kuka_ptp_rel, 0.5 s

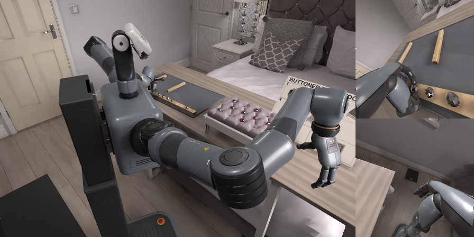R joints 102 100 -90 111 101 -96 120, 514 -394 243, 2 45 -89, 0 -89 -45, 96, tips 17 -13 122, 29 102 125, 6 107 124, -18 107 121. L joints 70 131 -119 121 37 -42 108, 317 651 23, -1 1 -100, -35 -94 -1, 7, tips 17 -30 106, 25 -62 108, 6 -44 71, -13 -40 63. Torso joints 622. Base. Camera -55 -713 767, 31 77 -56, 92 -38 -2

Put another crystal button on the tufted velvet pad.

R: PTP_REL {A1 -0.01, A2 -0.19, A3 -0.01, A4 -0.22, A5 0.01, A6 -0.03, A7 -0.04}
L: PTP_REL {A1 3.29, A2 3.48, A3 8.83, A4 8.17, A5 8.31, A6 -10.89, A7 -6.25}
L: GRIP(0.0)
L: SET_thumb({thumb_x 0.1, thumb_y -2.4, thumb_z 0.0})
L: SET_index({index_x -0.8, index_y 2.3, index_z -0.3})
L: SET_middle({middle_x 0.0, middle_y -0.1, middle_z -4.2})
L: SET_ring({ring_x -0.1, ring_y -1.0, ring_z -4.2})
